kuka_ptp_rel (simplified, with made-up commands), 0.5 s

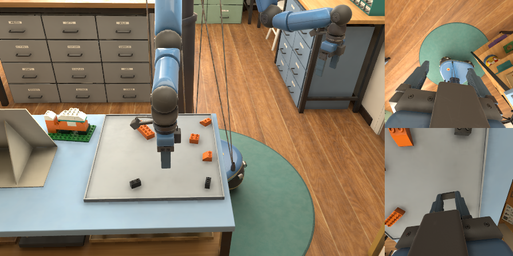R joints 41 31 62 0 -93 -93, 488 -572 931, 0 -1 -100, 79 -62 1, 31. L joints 0 21 92 0 -113 0, 551 217 1007, 0 0 -100, 0 -100 0, 94. Torso joints 794. Base. Camera 1158 -1093 1698, -58 55 -60, 67 74 2

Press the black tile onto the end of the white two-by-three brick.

R: PTP_REL {A1 10.81, A2 -10.00, A3 20.91, A4 -0.03, A5 -10.92, A6 15.07}
R: GRIP(21.4)
L: PTP_REL {A1 0.05, A2 0.08, A3 -0.23, A4 0.02, A5 0.10, A6 -0.04}
